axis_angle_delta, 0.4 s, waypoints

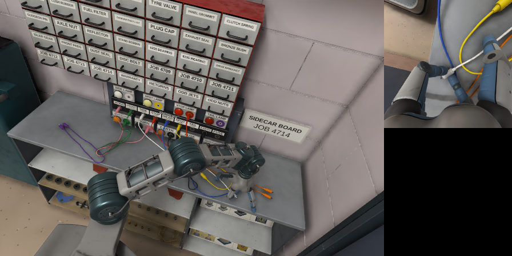R 544 -370 715, 0 -1 -100, 90 -43 1, 8, tips 0 -14 155, 104 0 153, 0 13 155, -103 0 153. Base. Camera -83 -232 1644, 70 12 -70, 30 -94 14

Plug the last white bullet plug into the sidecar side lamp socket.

position: 0.0 0.0 1.0; rotation: 0.03 0.01 1.00 1.0; gripper: 0.0; thumb: 0.0 0.7 -0.4; index: -0.6 0.0 0.3; middle: 0.0 -1.2 -0.7; ring: 0.6 0.0 0.3
base: 0.0 0.0 0.0
